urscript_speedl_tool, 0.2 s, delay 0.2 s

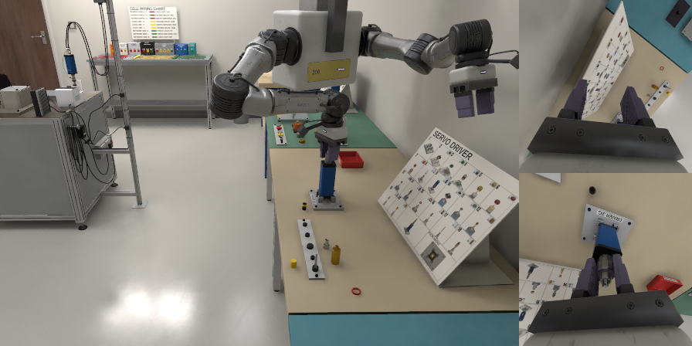R 228 462 1123, 0 100 0, -49 0 87, 25. L 523 245 881, 15 93 -32, -92 2 -40, 55. Base. Camera 633, 0 42 91, 100 0 0

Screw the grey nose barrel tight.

speedl(in_tool([0.000, 0.000, 0.000, 0.00, 0.00, 0.00]), a=5) # right
rq_move(159) # right
speedl(in_tool([0.000, 0.000, 0.000, 0.00, 0.00, 0.00]), a=5) # left
rq_move(106) # left
set_base([0.000, 0.000, 0.00])
